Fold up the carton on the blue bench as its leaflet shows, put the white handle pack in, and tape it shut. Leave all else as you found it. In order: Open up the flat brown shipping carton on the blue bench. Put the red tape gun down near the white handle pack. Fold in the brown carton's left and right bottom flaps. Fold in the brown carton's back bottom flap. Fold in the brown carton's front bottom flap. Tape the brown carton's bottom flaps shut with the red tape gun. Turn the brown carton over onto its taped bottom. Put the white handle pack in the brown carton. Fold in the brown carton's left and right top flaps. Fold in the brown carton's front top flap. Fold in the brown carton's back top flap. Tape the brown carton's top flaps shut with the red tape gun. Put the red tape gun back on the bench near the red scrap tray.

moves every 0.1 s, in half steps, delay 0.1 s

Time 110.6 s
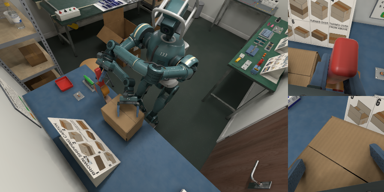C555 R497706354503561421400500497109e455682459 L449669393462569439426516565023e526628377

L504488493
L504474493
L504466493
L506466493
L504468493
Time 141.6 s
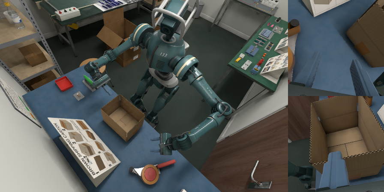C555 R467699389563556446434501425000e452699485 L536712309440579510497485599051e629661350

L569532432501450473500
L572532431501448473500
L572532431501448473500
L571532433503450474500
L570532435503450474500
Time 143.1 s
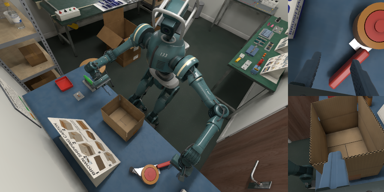C555 R467699389563556446434501425000e452699484 L568726278483596480424500565051e625664346

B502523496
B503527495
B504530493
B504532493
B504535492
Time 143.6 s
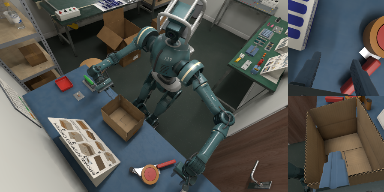C555 R473699380562556445433501426000e460699476 L572727267483597480425500567051e630664335

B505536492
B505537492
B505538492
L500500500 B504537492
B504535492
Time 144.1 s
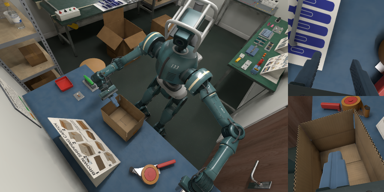C555 R481699366560556443431501428000e471699462 L577727251482597481427500569051e637664316

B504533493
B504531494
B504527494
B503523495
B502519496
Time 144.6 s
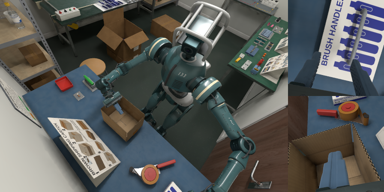C555 R488699354559556441429501430000e480699450 L581727236481597482429500571051e643664300

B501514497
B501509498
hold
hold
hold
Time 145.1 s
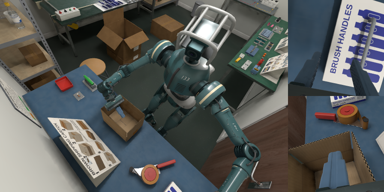C555 R491699349558556441428501430000e484699445 L583727230481597482430500571051e645664294

hold
hold
L470498517500502500500
L442496536
L427494544500502500500
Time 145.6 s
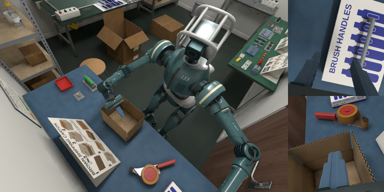C555 R491699349558556441428501430000e484699446 L581727231481596482430500572051e644664294

L433494539500502500500
L458498523
L485500508
hold
hold
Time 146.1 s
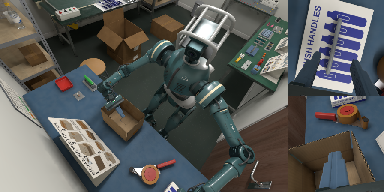C555 R491699349558556441428501430000e484699445 L568726239481597482431500572051e639667292

L496534486
L491566474
L490566478
L491546487
L493536494
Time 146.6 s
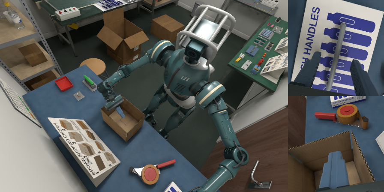C555 R491699349558556441428501430000e484699446 L566737235481597482431500573051e635671292

L495534496
L497522495
hold
hold
L500498500500502500460
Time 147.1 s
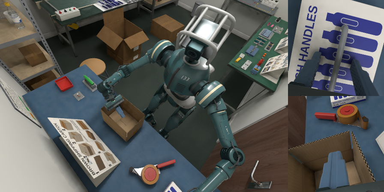C555 R491699349558556441428501430000e484699445 L565742234481597482431500573051e632674292

L500498500500500500460
L500500500500500500460
L500500500500500500460
L500500500500500500467
hold
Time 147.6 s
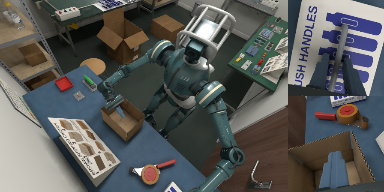C555 R491699349558556441428501430000e484699445 L565742234481597482431500573019e632674292

hold
hold
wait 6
R495496505510512494540 L496454505
R491490510521526491540 L492410514500502500500
R489486516524530490540 L479388529499512502500
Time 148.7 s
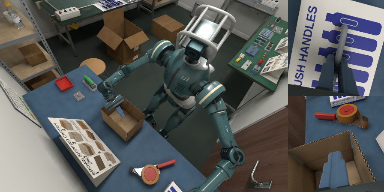C555 R490698349557557440426504433002e484699446 L565740235482597483432500573009e632673291

R489488518524530488540 L472394546500524500500
R488490513524530488540 L466398553500536500500
R488490513526530489540 L465402557499542502500
R489488516526530489540 L462404562499544502500
R489488516524530488540 L461408564500544500500
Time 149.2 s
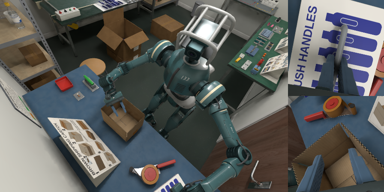C555 R487695353546565440412525459047e481695450 L558713246478597488451500587009e635666291

R489490516524530490540 L458414567500546500500
R489490516524530488540 L454422574499546502500
R489488516524530488536 L449438583499544502500
R491488516526530489500 L445456590499544502500
R491488516526530491500 L444474596500544500500e456500494
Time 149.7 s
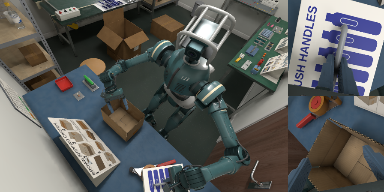C555 R485692357537574444409540492092e478690451 L546693265474597497490500600009e628663289

R491490516526530491500 L443488598500544500500e452500495
R489488516524532488500 L443494598500546500500e449502496
R489488516524532488500 L443496598500544500500
R491488516524530488500 L443496598500544500500
R493490517524528488500 L443496598500544500500
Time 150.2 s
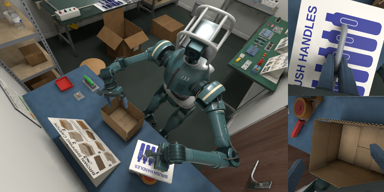C555 R482689361530583453416547529110e475685450 L531689291476597508531500595009e614664287

R493488517526530489500e489468495 L443496598502544501500
R491488518526530489500e485458500 L443496598502544501500
R491488518524530490500e485456508 L446498597500544500500
R493488517522528490500e485452508 L449496592499540502500
R495492511514518494500e491466504 L469496558499524502500
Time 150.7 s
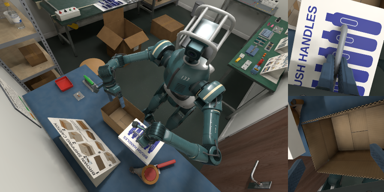C555 R480687366528589465434545560110e472676449 L516690317482597518567499574009e593665291

L490496520500508500500
hold
hold
hold
B500497501
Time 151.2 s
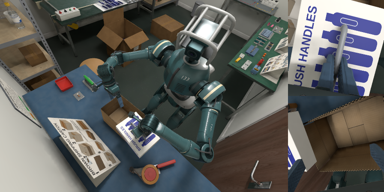C555 R479686367528591468440542568110e471672450 L512689324483597519575500566009e587665293

B500493502
B499488504
B499483505
B499479507
B499475509
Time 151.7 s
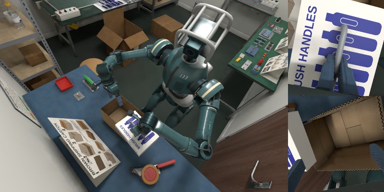C555 R477686370528591468439542567110e468672453 L510689327483597519574500567009e586665296

B499472510
B499469510
B498466511
B498464512
B499463513
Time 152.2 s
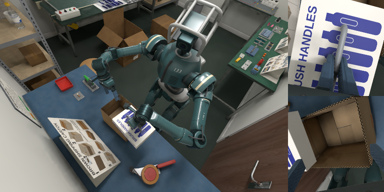C555 R470686378529591470437542565110e458672461 L505689337482597519572500570009e582665309

B499462513
B498462513
B498463512
B499464512
B499467511
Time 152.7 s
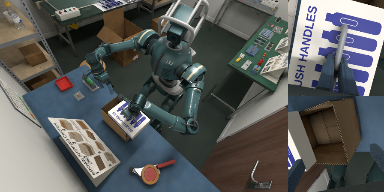C555 R461686389531591471434542562110e445672471 L497689350481597518568500573009e575665326

B499469511
B499472510
B499475508
B499480507
B499484505
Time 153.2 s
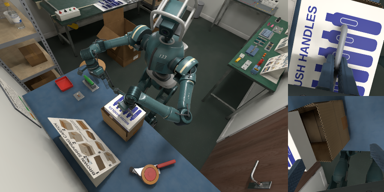C555 R453686398532591472432542559110e434672479 L491689360481597517565500576009e570665338

B499489504
B499494502
hold
hold
hold
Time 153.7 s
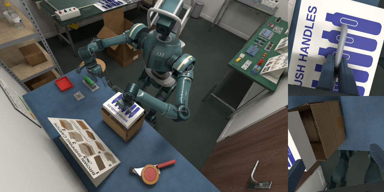C555 R450686400532591472431542559110e430672481 L489689363480597517565500576009e568665342

hold
L493508504
L487520509
L491530508500502500500
L497536503
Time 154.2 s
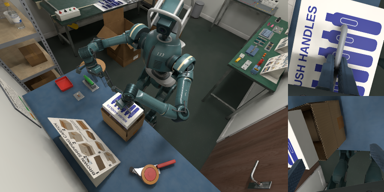C555 R450686400532591472431542559110e430672481 L487692364480597517565500576009e567666343

L500538500
L502536499
L502520499
hold
hold
